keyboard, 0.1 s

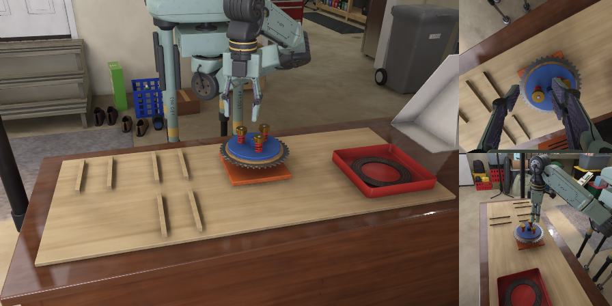R 32 370 853, 0 100 0, 98 0 -21, 57. Base. Camera 520, 0 50 87, 100 -1 0

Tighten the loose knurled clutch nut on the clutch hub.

> d1 r1 w18 q5 z40
